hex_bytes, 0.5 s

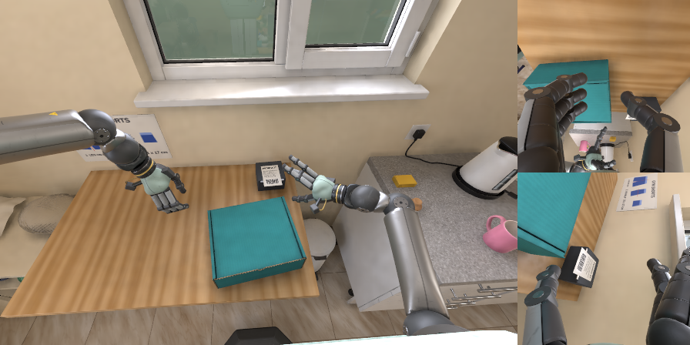R 116 581 458, -80 35 49, -30 -94 18, 123, tips 0 -72 146, 23 101 130, 0 69 148, -23 102 130. L -251 565 391, 34 94 3, -6 -1 100, 47, tips 0 33 145, 23 -31 146, 0 -31 147, -23 -31 147. Base. Camera 770, 0 75 66, 100 0 0

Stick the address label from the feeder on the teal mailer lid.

6877698477D68757CC1D98008657FC8007FF80E8007887FF8008008007FF804802800800800A0F800800800800800800800800800800800800800800800
